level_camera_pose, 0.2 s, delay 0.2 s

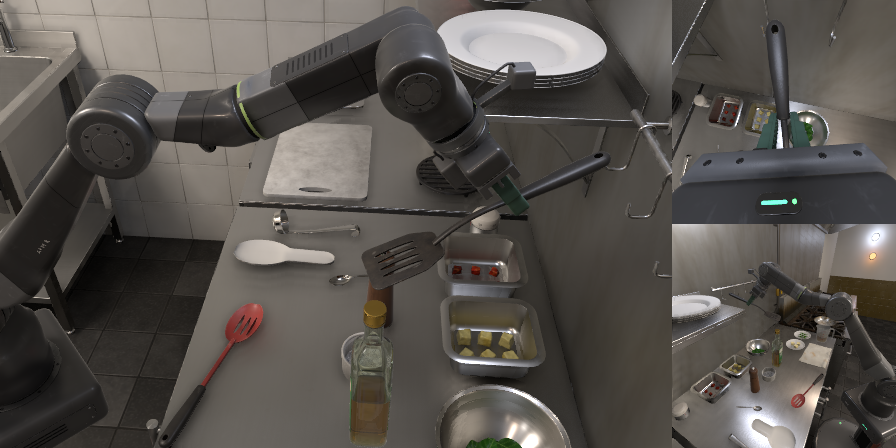R 218 453 620, 61 78 11, 20 -3 -98, 17. Camera 905, 0 62 78, 100 0 0
R554613405561578511520497402017

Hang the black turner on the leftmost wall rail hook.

R556612404563577510519497402001
